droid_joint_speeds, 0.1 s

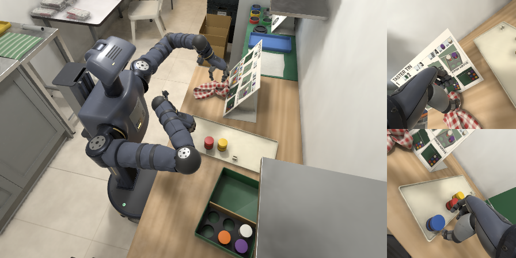R joints 102 8 -91 134 66 -100 110, 330 36 115, 2 -7 -100, 97 23 0, 33, tips 15 14 125, 15 80 126, 6 43 74, -10 41 66, -21 39 60. L joints 68 78 -41 127 77 -89 44, 450 330 205, 0 0 -100, -100 0 0, 40, tips 15 -19 124, 21 -74 125, 4 -75 125, -12 -75 122, -28 -77 109. Torso joints 580. Base. Camera 470 -594 1002, -10 58 -81, 99 16 0

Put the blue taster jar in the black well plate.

[-0.09, -0.08, -0.14, -0.01, -0.14, 0.00, 0.09, 0.65, 0.000, 0.000, 0.000, 0.000, 0.000, 0.000, 0.000, 0.000, 0.000, 0.000, 0.000, 0.000, 0.000, 0.000, 0.000, -0.01, 0.03, 0.00, 0.00, 0.02, 0.03, -0.01, 0.58, 0.000, 0.000, 0.000, 0.000, 0.000, 0.000, 0.000, 0.000, 0.000, 0.000, 0.000, 0.000, 0.000, 0.000, 0.000, 0.000, 0.000, 0.000, 0.00]
